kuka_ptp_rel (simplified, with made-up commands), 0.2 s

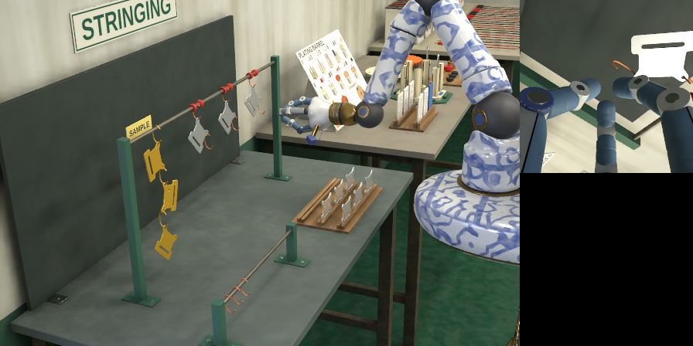R joints 41 39 38 135 1 -69 -28, 624 -71 246, 98 -13 -14, 15 6 99, 15, tips 0 -15 147, 13 8 147, -13 7 147. Torso joints 510. Base. Camera -136 1674 855, 40 -83 -38, -91 -42 -4

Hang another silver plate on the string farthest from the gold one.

PTP_REL {A1 -0.14, A2 -0.08, A3 0.07, A4 0.04, A5 0.23, A6 -0.05, A7 -0.10}
GRIP(14.7)
SET_base({forward 0.2, left 14.3, turn_left 0.00})
